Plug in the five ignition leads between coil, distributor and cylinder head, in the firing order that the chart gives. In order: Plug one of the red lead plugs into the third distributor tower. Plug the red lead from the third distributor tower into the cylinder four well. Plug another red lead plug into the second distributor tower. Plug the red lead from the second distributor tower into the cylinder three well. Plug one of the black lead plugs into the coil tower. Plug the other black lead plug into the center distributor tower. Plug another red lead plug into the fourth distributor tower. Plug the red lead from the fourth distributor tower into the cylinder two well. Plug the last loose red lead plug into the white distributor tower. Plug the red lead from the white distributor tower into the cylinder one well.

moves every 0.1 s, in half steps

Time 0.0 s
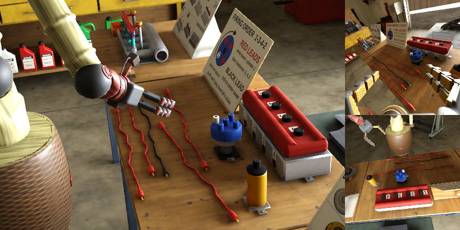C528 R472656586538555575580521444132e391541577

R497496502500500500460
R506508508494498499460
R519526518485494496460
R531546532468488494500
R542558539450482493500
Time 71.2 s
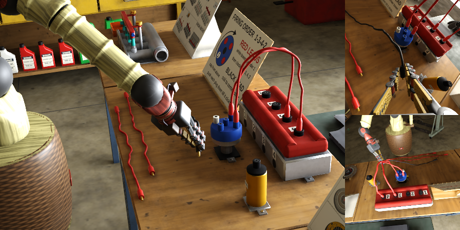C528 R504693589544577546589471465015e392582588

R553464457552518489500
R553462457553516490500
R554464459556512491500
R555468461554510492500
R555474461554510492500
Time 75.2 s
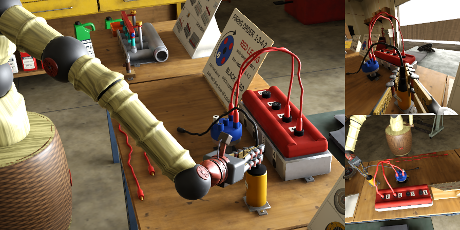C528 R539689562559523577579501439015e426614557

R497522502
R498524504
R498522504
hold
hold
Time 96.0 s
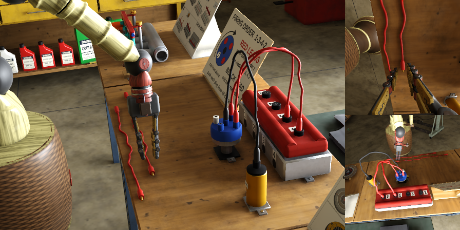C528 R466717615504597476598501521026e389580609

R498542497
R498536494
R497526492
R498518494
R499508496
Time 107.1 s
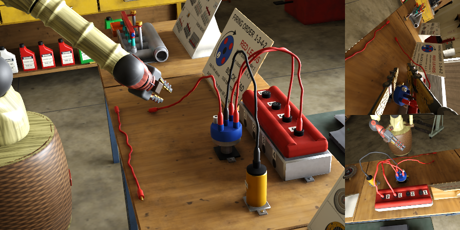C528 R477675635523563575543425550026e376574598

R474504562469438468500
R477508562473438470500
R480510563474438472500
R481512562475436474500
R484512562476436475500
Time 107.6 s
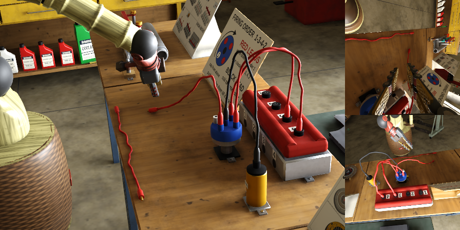C528 R472678651502577563488437577026e379574602

R484512562478436474500
R483512560479436476500
R483512560480436477500
R483512560480436477500
R483512560482434479500
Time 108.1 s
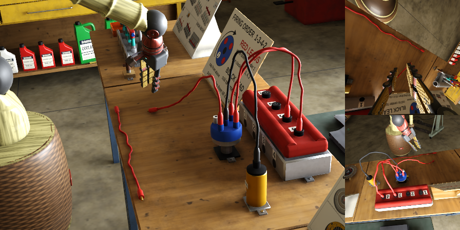C528 R468682668488589543434460564026e387574609

R485512559482434479500
R483514558482434479500
R482516559484432479500
R482516559484432479500
R483520558483432480500
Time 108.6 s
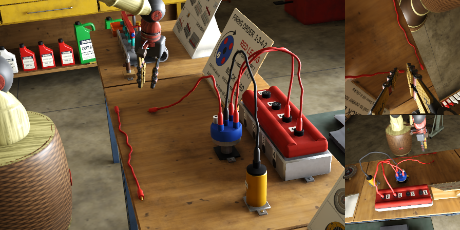C528 R464687684486597519403483518026e392576620

R487520555486432481500
R485524554487432482500
R487526552487432482500
R490528553486432481500
R491534552487432482500
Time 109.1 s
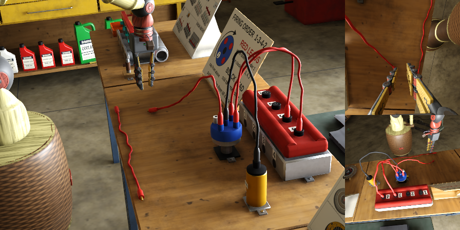C528 R461694698497600499409497459026e395580633

R494538552488432484500
R497548552489438486500
R501554552492448489500
R504552542497466492500
R506540528499484496500
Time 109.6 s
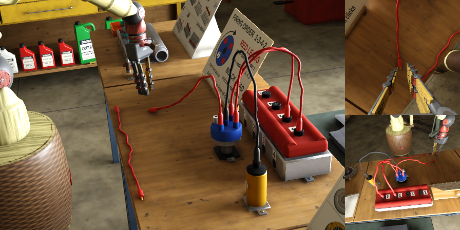C528 R461707712510599491439499421026e397588646

R504522512
R500506503502500499500
Re510484513
R498494497
hold
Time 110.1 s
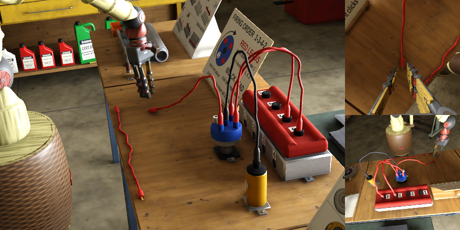C528 R461710714511599491440500420026e398589648

hold
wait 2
R499496496
R500494493
hold
hold
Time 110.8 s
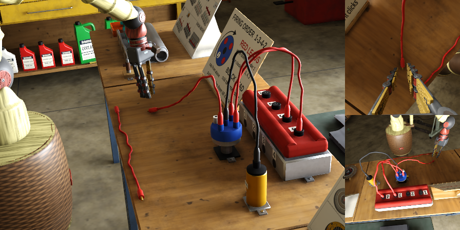C528 R462710714511599492440500420026e398588648

Re509494508
hold
R499502496
R505516494
R510530487
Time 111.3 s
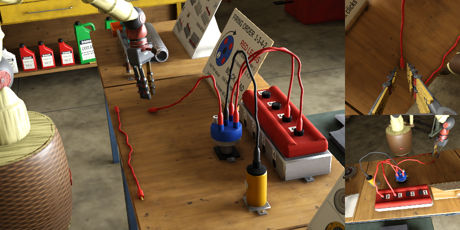C528 R462712713511599491440500420026e399588648

R514540485499500498500
R514542485
R510538490
R506532491
R502522493
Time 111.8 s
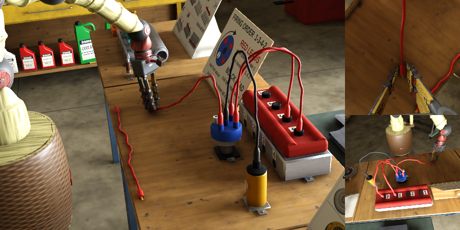C528 R465722711511599490440499420026e403594651

R501514494
R500504497
hold
hold
R499496498502500499473
hold
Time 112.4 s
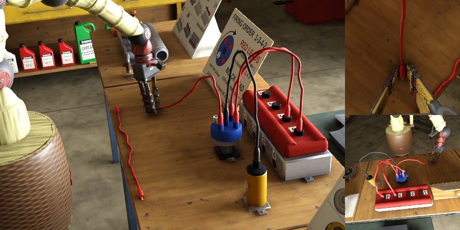C528 R466725711512599491440500420026e403595651

R498496497500500500500
hold
hold
hold
hold
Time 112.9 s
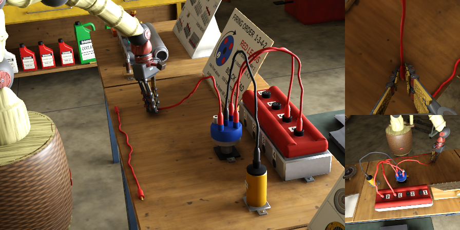C528 R466725710512599491440500420016e403595651

hold
hold
hold
R500478497
R502458496
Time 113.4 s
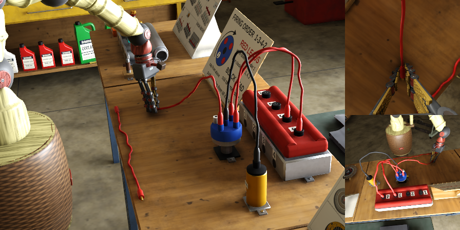C528 R466724710512599491440500420015e403594651

R512436493498500494500
R522430486492498489500
R544428479484498479500
R563432467478498471500
R581438459475498464500
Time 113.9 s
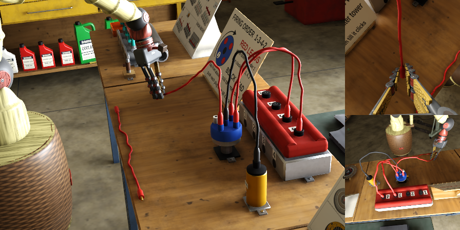C528 R474708706525595483441501419015e400588648

R592442456473496460500
R595446453471496459500
R597446452470496457500
R595448451470498457500
R597450452472498456500
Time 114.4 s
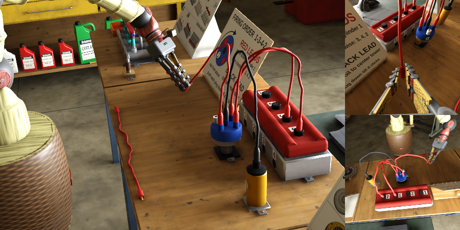C528 R499695695555575463444500417015e402590650

R598452451472496456500
R599452448470496457500
R601460444470498457500
R602468443471498459500
R604482439474498462500
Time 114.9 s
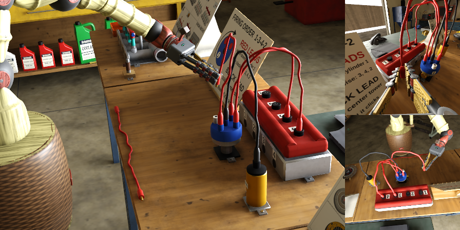C528 R524684682576541449445499417015e410600652

R605490436477496470500
R604500432487498482500
R601504431496498491500
R593504435
R584506439
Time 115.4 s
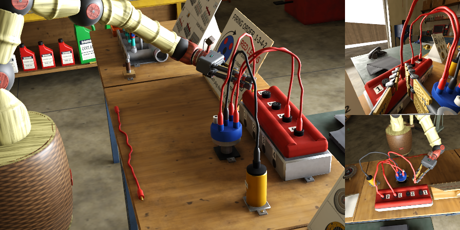C528 R551685667581524447445498416015e424611649

R571506449
R560504457
R546502465
R534500475
R515500484
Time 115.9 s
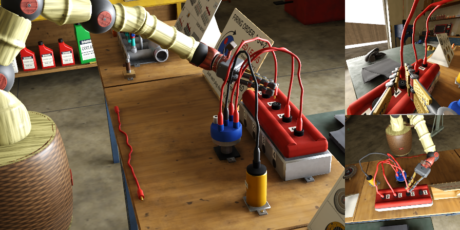C528 R566686657581524447446499416015e433615645

hold
R498498497
hold
hold
R500506497
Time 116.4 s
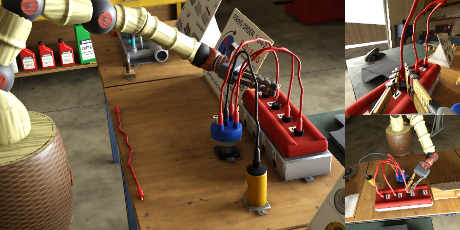C528 R567686657582524447446499416015e433616645

R502514499
R500516500
R500512500
R498508497
R498508497
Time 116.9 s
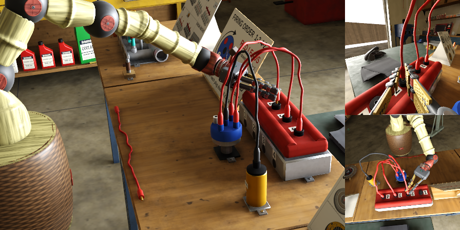C528 R567691657581524447446499416015e434619646

R498506497
R498508497
R500508497
Re495534496
hold
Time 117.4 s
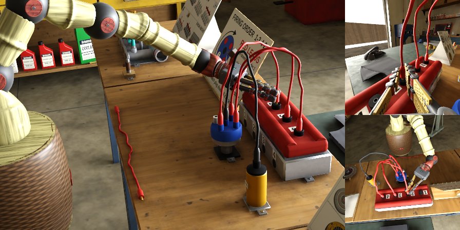C528 R567692657581523447446498416015e434621646

hold
hold
R499510496
R499518496
R499520496
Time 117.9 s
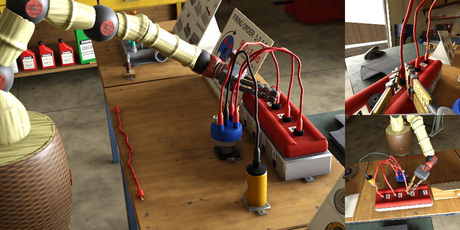C528 R567693657581523447446499416015e434622646

R499524496
R499528496
R499526496
hold
hold
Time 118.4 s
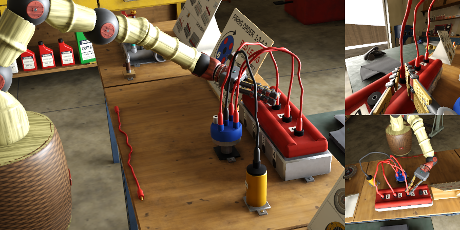C528 R567694657582522447445499416015e435625647

R500514497
R499506496
R499500496
R499494496
hold
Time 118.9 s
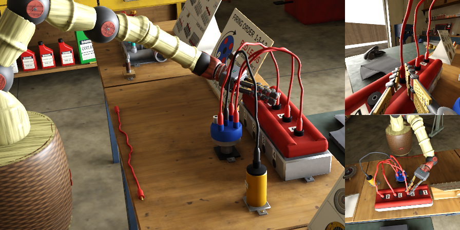C528 R567694657581523447446499416015e435623646

hold
R499496496
R500498497500500500511
Re499524498
hold
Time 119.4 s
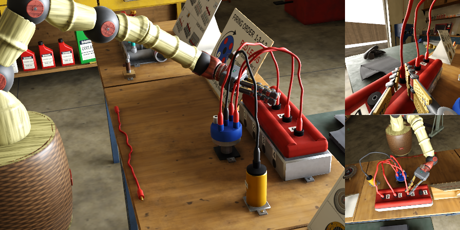C528 R567694657581524447446498416015e434623646

hold
hold
R498498497
Re500514500
hold
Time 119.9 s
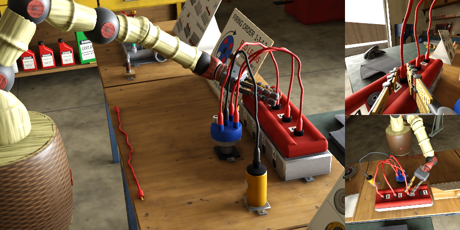C528 R567694657581523447446498416026e434624646

hold
hold
R477490510
R455484524
R435476539
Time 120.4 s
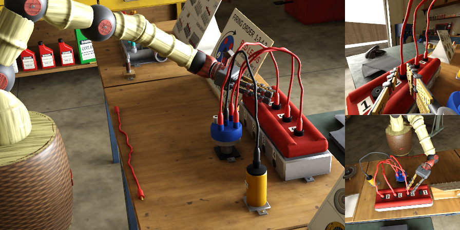C528 R562693661582524447446498416026e431622647

R422472546e461482522
R411468555503500500500
R401464557507504500500
R395460554525510494500
R394462545545518486500
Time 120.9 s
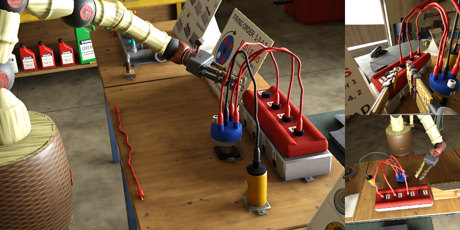C528 R538686675581528448444510418026e417612650

R399464526558524484500
R408470507562528483500
R414476489564532482500
R416478478564534482500
R418480467561538481500
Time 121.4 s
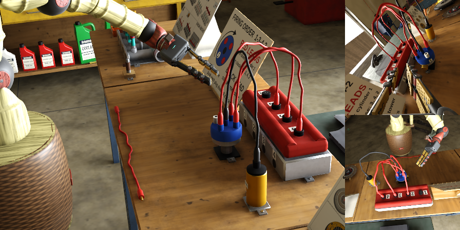C528 R515680674574544449433557452026e402599644

R418480461560540483500
R420484457558544484500
R424484452555546483500
R426488445554548485500
R429492443551550484500
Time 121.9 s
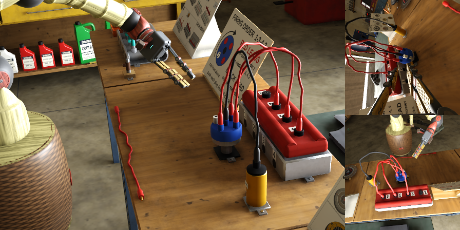C528 R495677663563559449437577512026e390589631

R431496439549554485500
R435498437548556487500
R439500433545556486500
R441504429542558486500
R445508427540560487500
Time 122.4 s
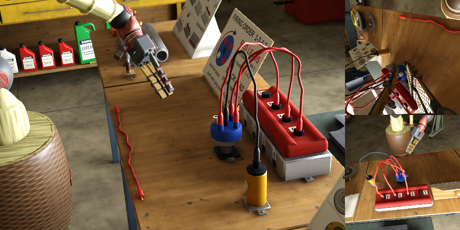C528 R480679647547573450466567565026e381579619

R451510425540562487500
R455514424539562488500
R457516423536562488500
R458518421533564488500
R458518421532564489500
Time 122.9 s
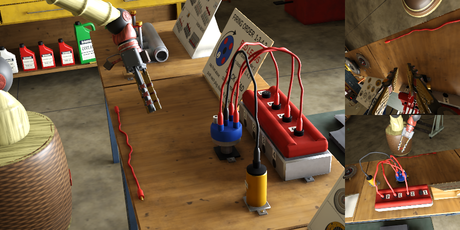C528 R469684627530584455516542589026e373575609

R459518423530564490500
R462518423530566490500
R464522422527566490500
R464526422524566489500
R468530424523566490500
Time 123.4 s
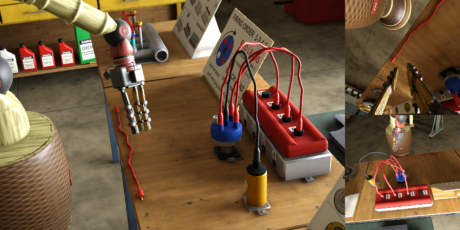C528 R460690608515592465567516572026e366573602

R473534425523566490500
R481542422520566490500
R487550422518564491500
R496558428512554493500
R504558439508540494500
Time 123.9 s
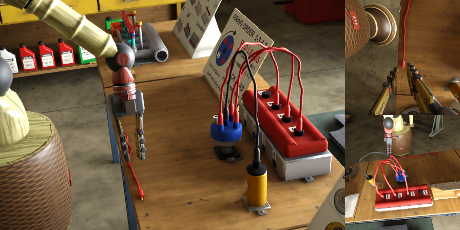C528 R457703589506597475596502529026e369573601

R511552454505524496500
R510538467
R507520482499502498500
hold
hold
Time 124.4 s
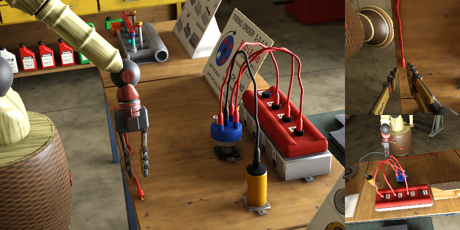C528 R459711583505597476598500521026e377575600

hold
hold
hold
R500500500
hold
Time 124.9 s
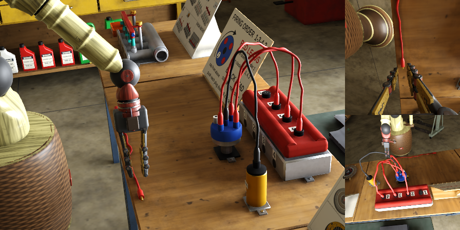C528 R459711584505597476598500521026e377575601

R498498501
hold
hold
hold
R499516498
R498534501
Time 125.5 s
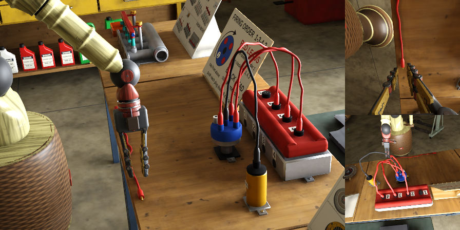C528 R459712584505597476598500521026e378575601

R497548500
R499548498
R498544497
R499536496
R498526494
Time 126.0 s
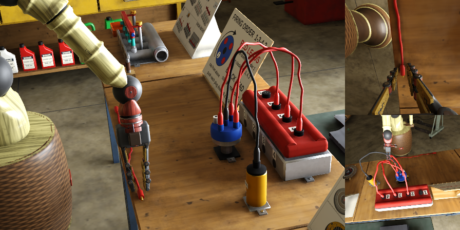C528 R460724584504597476598501521026e388578600

R498518494
R498508497
hold
R499500498500500500473
hold
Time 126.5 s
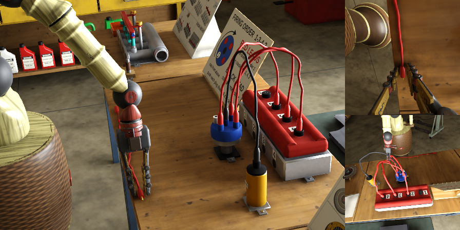C528 R460726583505597476598500521026e390579600

hold
R496500498
hold
hold
hold
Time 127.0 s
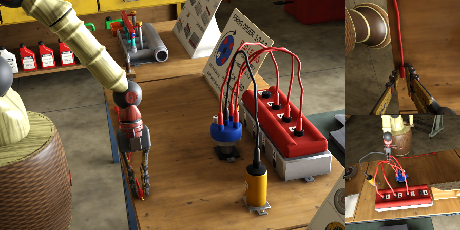C528 R460727583505597476598500521016e390579600

hold
hold
hold
hold
hold
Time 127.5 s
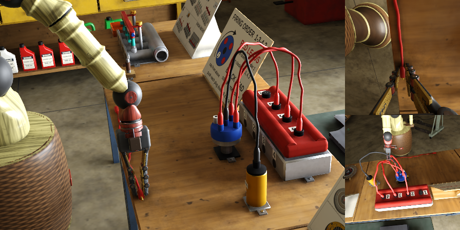C528 R460727583505597476598500521015e390579600

R499480498
R501458502502502499500
R510434507508506491500
R515424514519512486500
R524426522530520477500
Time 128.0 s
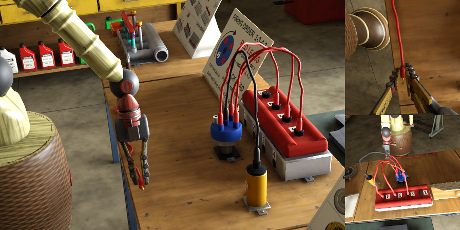C528 R461716585510598482598494517015e382573600

R532434529540524473500
R541446534542526473500
R546452535544526472500
R549458538545526473500
R549460541546526475500
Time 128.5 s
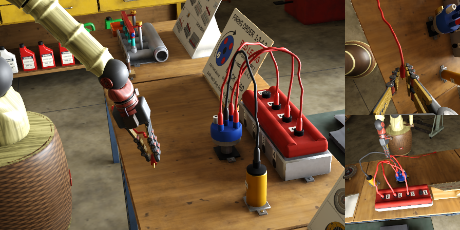C528 R471703593531594512595470489015e373568599

R550460543550524477500
R551462544552522479500
R550462543552522479500
R550462543553522480500
R551462544554520482500
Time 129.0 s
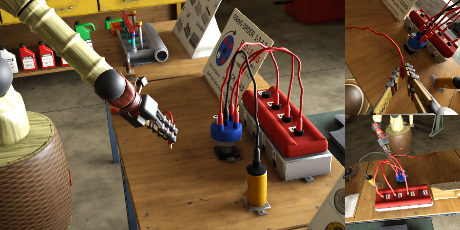C528 R483694605551576541584467457015e372573598

R553464543555518483500
R551466544556516485500
R551468544558514487500
R552472546558512487500
R555478549556510488500
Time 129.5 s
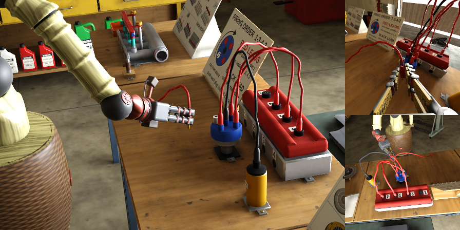C528 R497686617564544563574485435015e386578593

R561486557548508491500
R567490565535506494500
R564496565520504497500
R553502557
R540504543
